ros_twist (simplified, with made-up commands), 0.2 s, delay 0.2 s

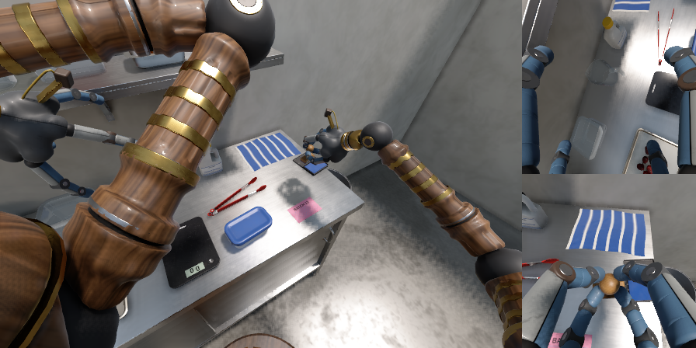R 815 0 199, 49 59 -64, 26 -80 -54, 26, tips 0 -22 178, 22 0 179, 0 24 179, -23 0 178. L 390 497 431, 62 9 -78, 20 -98 4, 195, tips 0 110 179, 110 0 179, 0 -110 179, -110 0 179. Camera 116 21 726, 68 18 -71, 26 -97 0

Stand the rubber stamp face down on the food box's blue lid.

right_twist: {linear: {x: -0.206, y: 0.098, z: 0.019}, angular: {x: 0.01, y: -0.02, z: 0.17}}
right_gripper: {position: 0.011}
right_thumb: {thumb_x: 0.000, thumb_y: 0.000, thumb_z: 0.000}
right_index: {index_x: 0.000, index_y: 0.000, index_z: 0.000}
right_middle: {middle_x: 0.000, middle_y: 0.000, middle_z: 0.000}
right_ring: {ring_x: 0.000, ring_y: 0.000, ring_z: 0.000}
left_twist: {linear: {x: 0.000, y: 0.000, z: 0.000}, angular: {x: 0.00, y: 0.00, z: 0.00}}
left_gripper: {position: 0.195}
left_thumb: {thumb_x: 0.000, thumb_y: 0.000, thumb_z: 0.000}
left_index: {index_x: 0.000, index_y: 0.000, index_z: 0.000}
left_middle: {middle_x: 0.000, middle_y: 0.000, middle_z: 0.000}
left_ring: {ring_x: 0.000, ring_y: 0.000, ring_z: 0.000}
